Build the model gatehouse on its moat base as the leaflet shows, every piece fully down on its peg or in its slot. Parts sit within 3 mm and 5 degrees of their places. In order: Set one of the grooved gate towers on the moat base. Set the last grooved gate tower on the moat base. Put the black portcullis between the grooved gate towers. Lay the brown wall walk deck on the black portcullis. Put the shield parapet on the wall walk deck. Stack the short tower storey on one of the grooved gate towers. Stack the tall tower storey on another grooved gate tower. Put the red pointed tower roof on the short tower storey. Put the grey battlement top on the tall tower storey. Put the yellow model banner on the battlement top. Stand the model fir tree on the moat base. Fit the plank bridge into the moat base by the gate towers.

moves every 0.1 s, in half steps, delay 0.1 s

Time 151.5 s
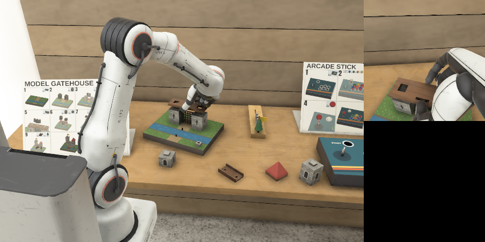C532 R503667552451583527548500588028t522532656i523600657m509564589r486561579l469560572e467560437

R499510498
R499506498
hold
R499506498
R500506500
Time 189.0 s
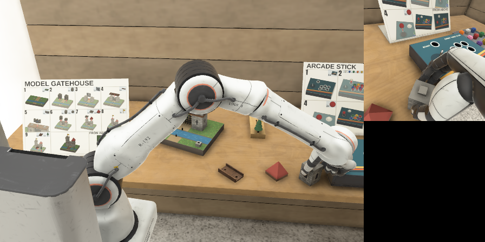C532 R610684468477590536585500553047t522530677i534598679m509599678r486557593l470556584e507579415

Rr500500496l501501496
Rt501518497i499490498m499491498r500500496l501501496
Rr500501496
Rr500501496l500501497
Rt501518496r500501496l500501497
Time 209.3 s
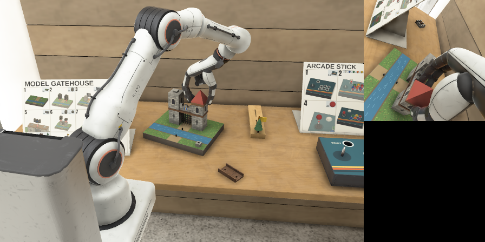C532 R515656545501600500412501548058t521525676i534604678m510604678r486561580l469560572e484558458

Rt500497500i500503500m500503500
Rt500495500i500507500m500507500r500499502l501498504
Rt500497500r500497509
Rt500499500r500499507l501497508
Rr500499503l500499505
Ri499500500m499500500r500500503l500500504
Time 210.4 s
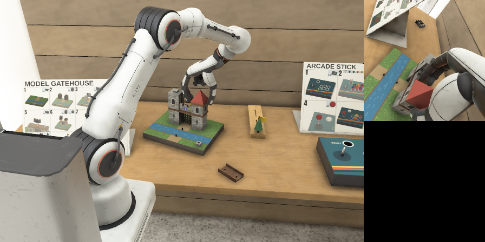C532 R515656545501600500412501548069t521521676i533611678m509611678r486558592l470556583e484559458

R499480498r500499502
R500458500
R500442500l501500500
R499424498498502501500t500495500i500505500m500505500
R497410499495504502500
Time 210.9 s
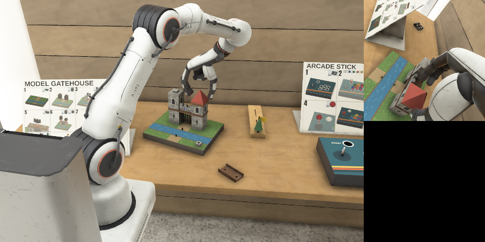C532 R515647545501600500412501548069t521521676i533611678m509611678r486557594l469555585e483557457

R481412506493506503500
R451434518492508506500t500499500
R427474527490508507500
R414510533492508506500
R409534533492508506500
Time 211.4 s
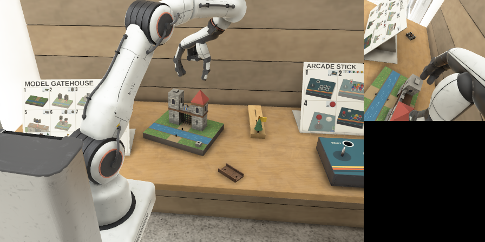C532 R506629549497600494415501553078t521517676i533616678m509616678r486557594l470556585e478554456

R409542533494506505500
R408544533494506505500
R409544533494508507500
R409546533496508506500
R409546533496508506500
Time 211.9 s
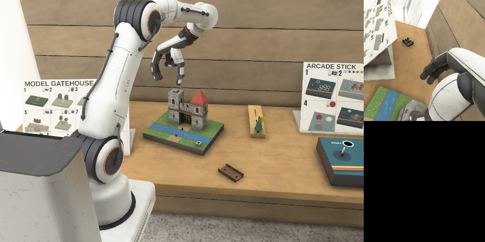C532 R481639557492599486419501558078t521517676i533616678m509616678r486557594l470556585e470554461

R408544533496508506500
R409544533496508506500
R409546533496508506500
R411544532496508506500
R411544532497508508500
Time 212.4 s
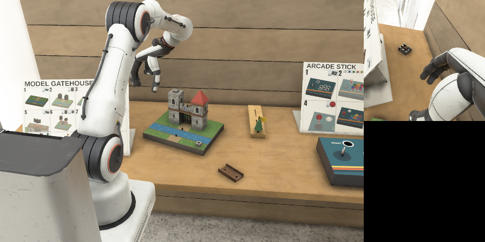C532 R454651567485597480423502564078t521517676i533616678m509616678r486557594l470556585e462558469

R409546533497508508500
R411546532497508508500
R409544533497508508500
R408544533496508506500
R409546533496508506500
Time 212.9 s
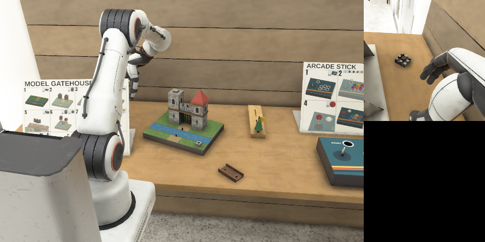C532 R431662575479595476427501569078t521517676i533616678m509616678r486557594l470556585e456564476

R409546533497510508500
R411544532497510508500
R409546533497508508500
R409546533497508508500
R411546532497510508500
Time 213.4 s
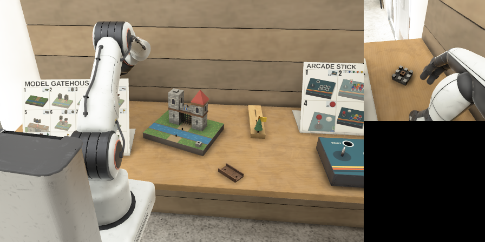C532 R404674584471591471433502574078t521517676i533616678m509616678r486557594l470556585e445578487

R411544532500510509500
R430536525501508506500
R468518512502504504500
hold
hold
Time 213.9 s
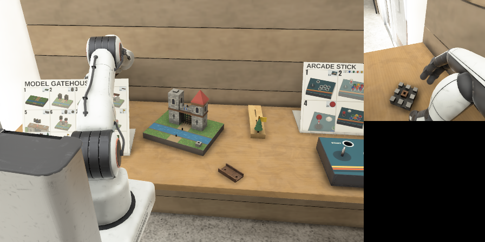C532 R387682590465589470436502577078t521517676i533616678m509616678r486557594l470556585e440586492

hold
R484518485
R468534473500502500500
R463540466
R470532472
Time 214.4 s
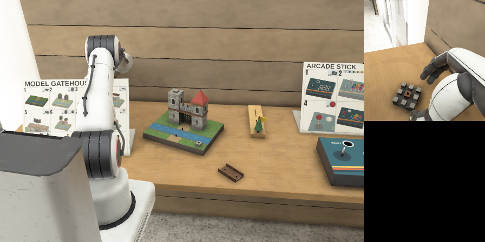C532 R382687586464589471437501578078t521517676i533616678m509616678r486557594l470556585e437584490

R477524480
R484518485
R491508491
hold
R501504497
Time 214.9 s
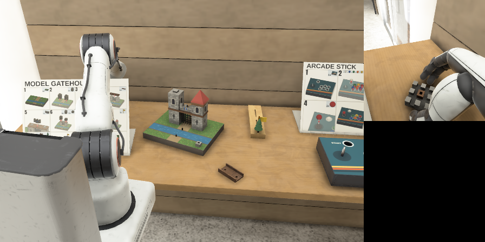C532 R378691583464589471437500578078t521517676i533616678m509616678r486557594l470556585e435583490

Rt500503500i500497500m500497500
Rt500506500i500495500m500495500
Ri500495500
Rt500504500i500495500m500495500
Rt500504500i500496500m500495500
Ri500496500m500495500
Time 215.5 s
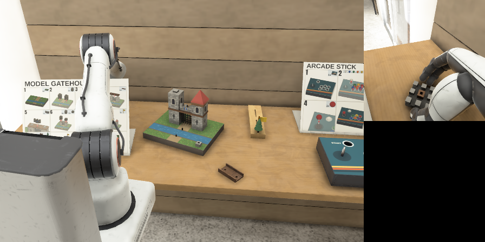C532 R378691583464589471437500578068t521522676i533610678m509612678r486557594l470556585e435583490

Rt500503500i500496500m500495500
Rt500504500i500496500m500495500
Ri500496500m500495500
Rt500504500i500496500m500495500
Rt500499500i500501500m500495500
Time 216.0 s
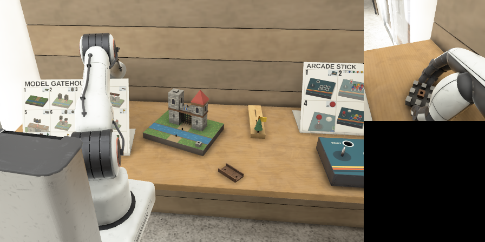C532 R378691583464589471437500578056t521527677i533604678m509605678r486557594l470556585e435583490

Rt500504500i500499500m499499500r500500499
Rt501511499i500496500m499497499r500500496l500500497
Rt501518497i499492499m499494498l501500496
Rm499492498r500500496l501501496
Rt501518496i499490498m500490497r500500496l501501496
Rm500490498r500500496
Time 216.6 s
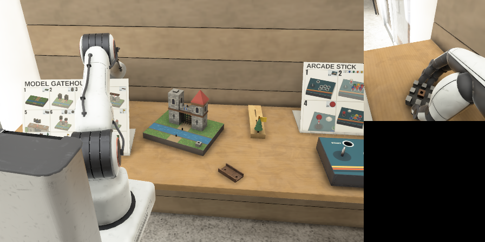C532 R378691583464589471437500578052t522530677i533603678m509604678r486557589l470556580e435583490

Rt501517497r500501496l500501497
Rr500501496l500501497
R501500497
R501488497r499501496l500501497
R504472498500502500500
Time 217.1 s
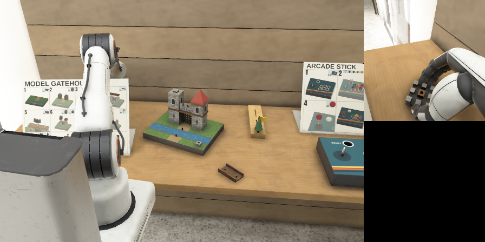C532 R378691583464589471437500578052t522529677i534602678m509603678r486558583l470558575e435583490

R522458494500506500500
R545456488500512500500t501518497r500502498l500501499
R569456482500518500500
R586456476500524500500
R594458475500526500500
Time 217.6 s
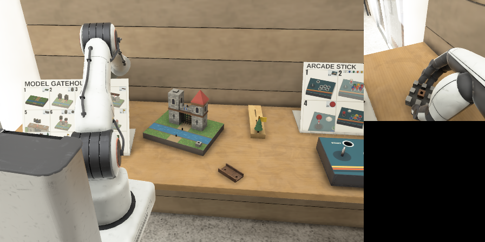C532 R389680580461589476447500585052t522529677i534602678m509603678r486560580l469559573e441568481

R596460474500526500500
R596460474497524499500
R596458474497524499500
R597458476499526498500
R594460475499524498500
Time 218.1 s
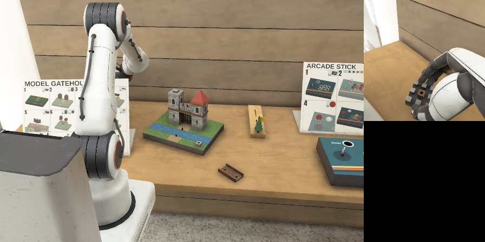C532 R412670575456589486468499595052t522529677i534602678m509603678r486560580l469560573e449556470

R594460475497524499500
R595458476497524499500
R595458476499526498500
R594460475499526498500
R592460475499524498500
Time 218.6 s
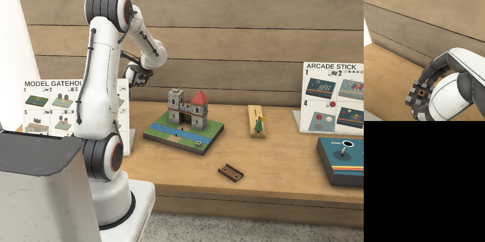C532 R437658569454589497492499600052t522529677i534602678m509603678r486560580l469560573e455546455

R592460475499524498500
R594460475497526499500
R595460476497526499500
R593460477499524498500
R593458477499524498500
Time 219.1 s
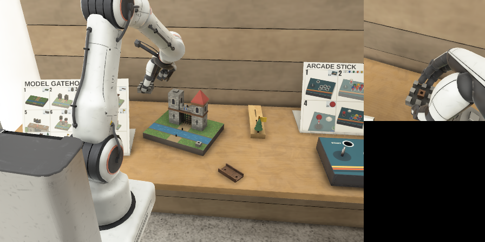C532 R465646563455589509519500598052t522529677i534602678m509603678r486560580l469560573e458539440

R592458475499526498500
R592464475499526498500
R583480480499524498500
R566500485499522498500
R537522490499514498500
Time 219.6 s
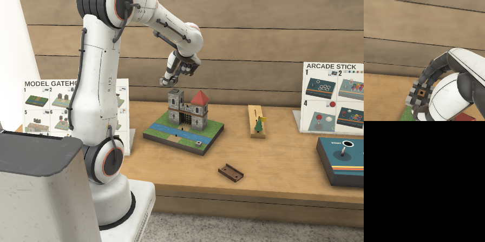C532 R487638558458589519540499592052t522529677i534602678m509603678r486560580l469560573e458537434

R514536496499506498500
R500530500
hold
hold
R500506500499500498500
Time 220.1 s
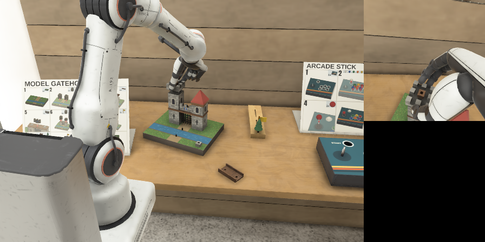C532 R492643557460589521546500589052t522529677i534602678m509603678r486560580l469560573e459538435

R501512502497498497500
R500514500
R500510500
R500508500
R502510499
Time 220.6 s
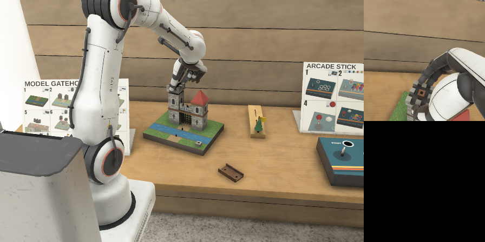C532 R492645557461590519545500589052t522529677i534602678m509603678r486560580l469560573e460538436

R501512497
R499512498
R499508498
hold
hold
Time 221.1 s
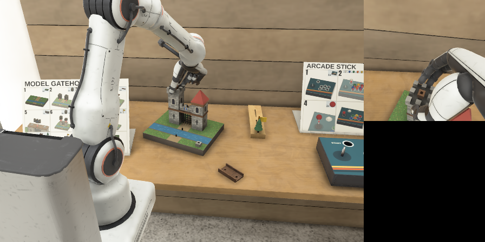C532 R492647557461590520545500589052t522529677i534602678m509603678r486560580l469560573e461538437

hold
Rt500509499i500496500m500495499
Rt499500500i500499500m500499500
R500504500t500499500i500501500m500501500
Rt500499500i500502500m500502500
Rt500499500i500503500m500502500
R499502498t500498500i500503500m500503500
Rt500494500i500506500m500505500r500500504l501497503
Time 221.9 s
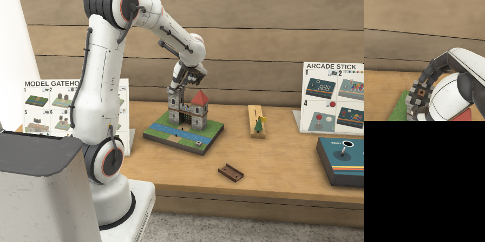C532 R492648557461590520545500589058t522527677i534605678m509606678r486560580l469560573e461539437

Rt500496500r500498505l500498504
Rr500496506l501498508
Rr500498508l501499506
Rl500500504
Rr500501505l500500502
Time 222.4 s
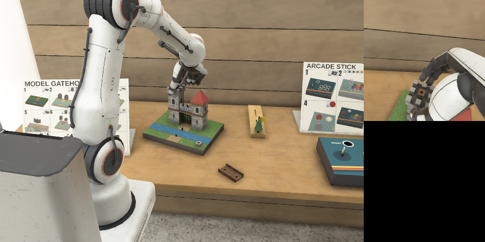C532 R492648557461590520545500589067t521522677i534610678m510610678r486557589l470556581e461539437

Rr500500503l500500502
hold
Rr500500501l501499502
R502492499
R503476497
R505456496t500506500i500494500m499494500
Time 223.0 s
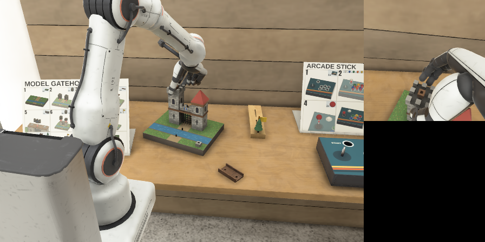C532 R492647557461590520545500589067t521522677i534610678m510610678r486557593l470555584e461538437

R503436497t500512500i500488500m499488500
R504418498498498496500t500512500i500488500m500487500
R508402498498496495500t500511500i500487500m500487500
R531418495498494495500t500510500i500487500m500487500
R568460489497492493500t500511500i500492500m500494500
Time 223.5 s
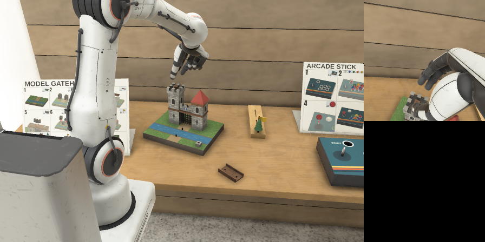C532 R495625557463591519544499590035t522537677i534593678m509593678r486557593l470555584e457536430

R593506486497490493500t500506500i500494500m500494500
R602536487499490494500t500508498i499494499m500494498r500500499l500500499
R599552486499492494500t500502500i500498500m500497500r500500501l500500501
R596554485499494494500t500506498i499497499m500497499r499500500l501500500
R596554485498494492500t501515495i499493497m500493497r500501496l501501497
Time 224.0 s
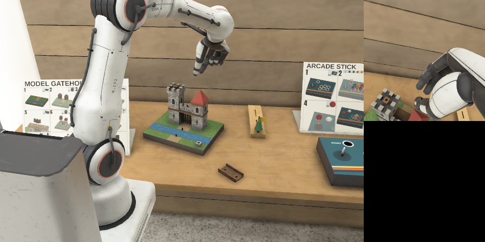C532 R517629553467593514537499593014t522548676i534583678m509584677r486557593l470555584e466540436

R596554485498494492500t500500501i500501500m500501500r499500500l501500500
R596554485498494492500t499494502r500500502l500500501
R596554485500494491500
R594554485500494491500
R594552485500494491500
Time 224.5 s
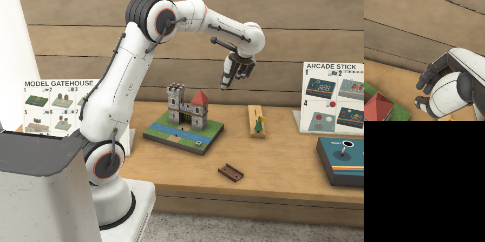C532 R544643549472595511530498595014t521549676i533584678m509584678r486557594l470556584e483550444

R594552485500494491500
R594552485500494491500
R594552485500494491500
R594552484501494493500
R596552485501494493500
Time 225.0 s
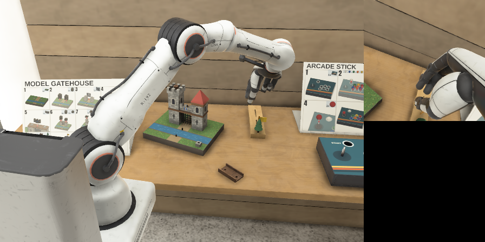C532 R570657546478597509523497597015t521548676i533584678m509584678r486557594l470556584e501566450

R596554485500494491500
R571540487501496493500
R532520494502498495500
hold
hold
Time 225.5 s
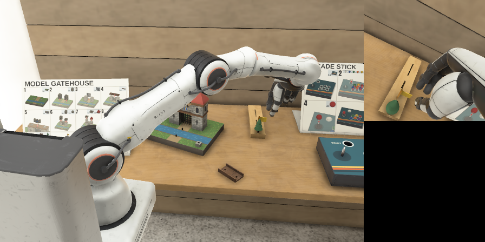C532 R591669542482598508518495598015t521548676i533584678m509584678r486557594l470556584e514587452

hold
hold
hold
R498498501
hold
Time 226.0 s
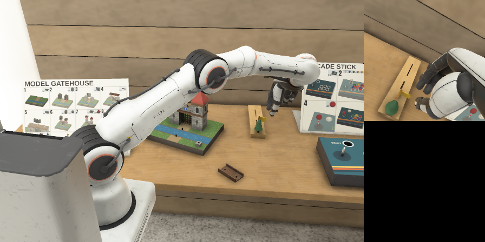C532 R590668542483598508518495598015t521548676i533584678m509584678r486557594l470556584e514586451

hold
hold
R486522502
R474544505500498500500
R472548506
R479536503
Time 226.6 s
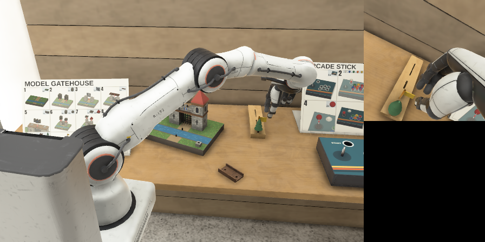C532 R587674544483598508517495598015t521548676i533584678m509584678r486557594l470556584e513585452

R484528503500498500500
R486524502
hold
R497502499
hold
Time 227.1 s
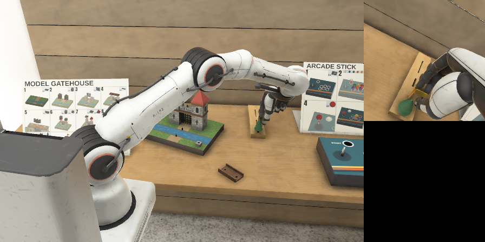C532 R584680544483598508516495599015t521548676i533584678m509584678r486557594l470556584e512585453

Rt500502500i500498500m500498500
Rt500504500i500496500m500495500
Rt500504500i500495500
Rt500504500i500495500m500495500
Rt500503500i500495500m500495500
Rt500503500i500495500m500495500
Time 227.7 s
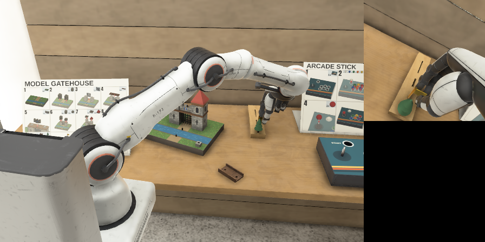C532 R584679544483598508516495599005t521553676i534579678m509579678r486557594l470556584e512585453

Rt500503500i500496500m500496500
Rt501500500i500499500m500499500
Rt501506498i499498498m500498498r500500498l500500499
Rt501511496i498495497m500496497r500500496l501500496
Rt501514495i498493497m499494497r500500496
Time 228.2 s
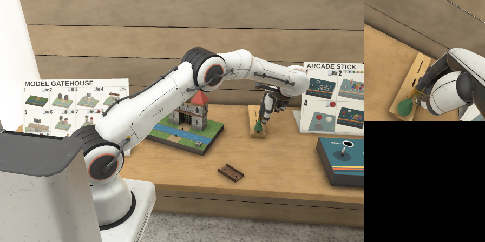C532 R584679544483598508516495599000t522554676i534575678m509575678r486557594l470556584e512585453

Rr500500496l501501496
Rr500500496l501501496
Rr500501496
Rr500501496l500501497
Rr500501496l500501497
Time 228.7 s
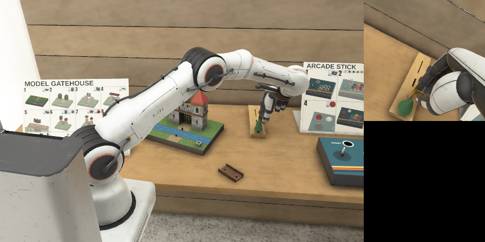C532 R584680544483598508516495599000t521556676i533575677m508575677r486557586l470557577e512585453

R496498500499500498500
R496496500498500496500r499501497l500501497
R496492502498500496500
R497490499r499502498l500501498
R497486499
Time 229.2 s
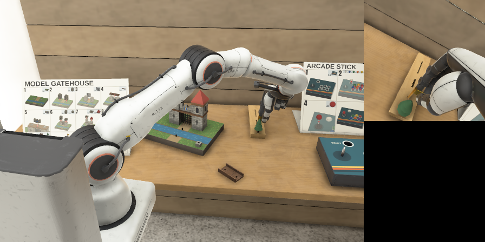C532 R583678544485599507516496599000t521556676i533575677m508575677r486558581l469559573e511582453

R499482498
R500478500t501512496r500502499
R499478498
R497488499
hold
